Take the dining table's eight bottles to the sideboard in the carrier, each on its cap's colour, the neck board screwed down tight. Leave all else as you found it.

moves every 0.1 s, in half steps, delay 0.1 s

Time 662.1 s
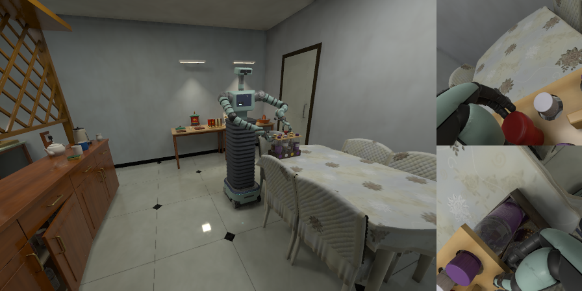C519 R635620644595500532500600500002t513531605i517545606m503546605e532564657 L668605655498600499426499568048t512491605i520431605m506431605e689551738

L496498501503414497500t500495500i500505500m500505500e449550441
L496496501503452497500t500496500i500505500m500506500
L497496503503484497500t500496500i500505500m500505500
Lt500501500i500505500m499500500
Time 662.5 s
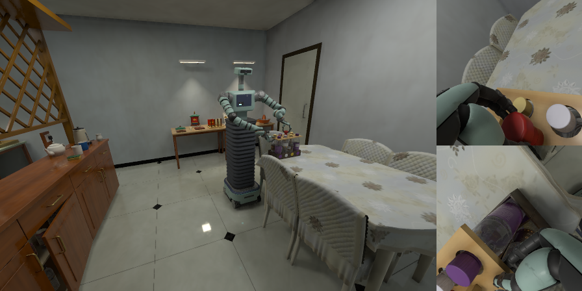C519 R635620644595500532500600500002t513531605i517545606m503546605e532564657 L668605655499600499403499523037t512486605i520437605m506436606e680561728

Lt501496499i499502500m499503499
L497496503500500500500t502480495i498508498m499511496
Lt503466489i498515496m500517494
L497496503500516500500t502472492i498514497m500514495
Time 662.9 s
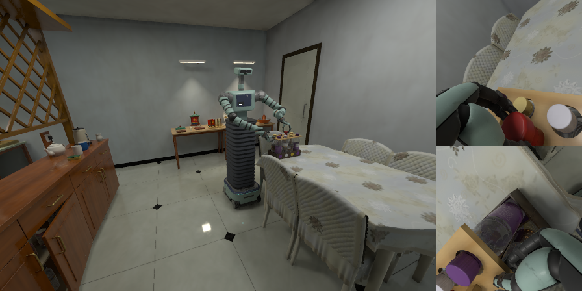C519 R636620644595500532500600500002t513531605i517545606m503546605e532564657 L668605655499600499403500523033t513484604i520439605m505438605e680562727

L497496503500556500500i498515496m500515495
L497498503500588500500t502471491m499516495
L498498504499602499500t502467488i498517495m499518494
L498498504499604499500t503463485i498519494m499519492e545432553
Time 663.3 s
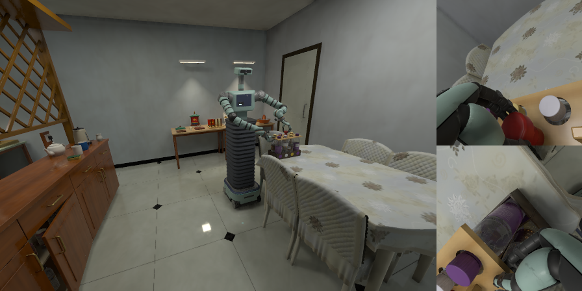C519 R635620644595500532500600500002t513531605i517545606m503546605e532564657 L668605655500600500423500564032t513484604i520439605m505438605e686556734

L497498503500604500500t503462484i498520494m500520492
L497498503501604501500
L497498503501604501500
L497498503499600501500e516432485
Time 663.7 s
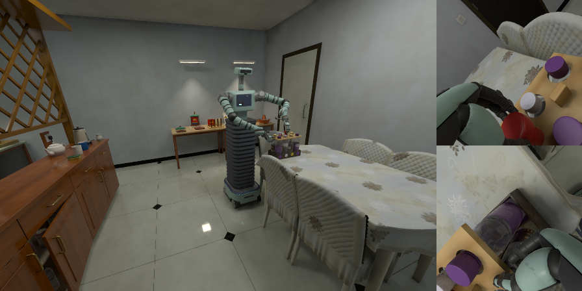C519 R636620644595500532500600500002t513531605i517545606m503546605e532564657 L668606655500600501493499600032t513483604i521439605m505438605e694541743

L500498503499588501500
L501498501497580500500
L500498500499572501500e492522480
L500496500499560501500
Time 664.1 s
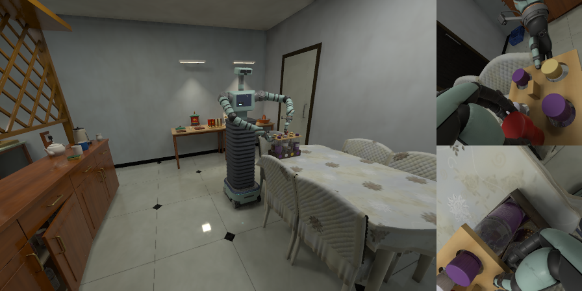C519 R635620644595500532500600500002t513531605i517545606m503546605e532565656 L668605655501600500555500584032t514483604i521439605m505438605e696532739

L497496500499556501500
L496496501500554500500t500463484
L496496501500554500500
L496496501500554500500
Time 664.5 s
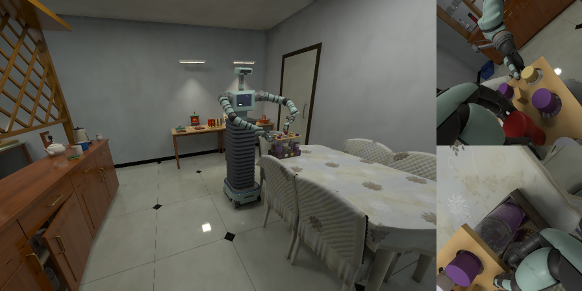C519 R636620644595500532500600500002t512531605i517545606m503546605e532564657 L668605655500600500584500554031t517483604i521439605m505439605e694537735

L496496501499554499500t497463484
L497496503499552499500
L496496504500542500500t493463484
L496496504501530499500
